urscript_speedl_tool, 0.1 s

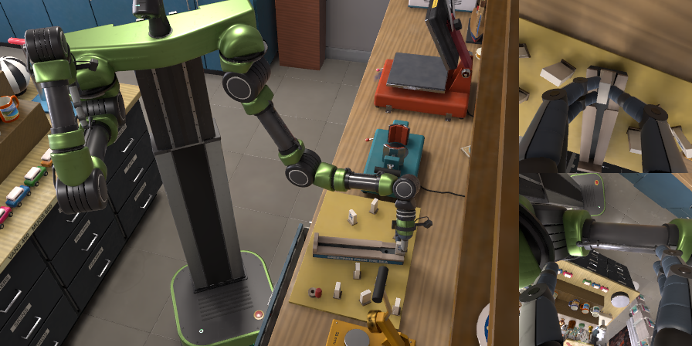R -537 819 1106, 0 100 0, 26 0 -97, 126, tips 0 -75 146, 12 74 147, -12 74 147. L 356 1490 1119, 3 99 10, -10 11 -99, 7, tips 0 10 144, 12 -13 146, -12 -15 146. Base. Camera 2437, -6 70 71, 100 8 0

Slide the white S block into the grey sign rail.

speedl(in_tool([0.000, 0.000, 0.000, 0.00, 0.00, 0.00]), a=5) # right
rq_move(0) # right
set_thumb([0.000, 0.000, 0.000]) # right
set_index([0.000, 0.000, 0.000]) # right
set_middle([0.000, 0.000, 0.000]) # right
speedl(in_tool([-0.139, -0.012, -0.004, 0.00, 0.00, 0.00]), a=5) # left
rq_move(255) # left
set_thumb([0.000, 0.000, 0.000]) # left
set_index([0.000, 0.000, 0.000]) # left
set_middle([0.000, 0.000, 0.000]) # left
set_base([0.000, 0.000, 0.00])
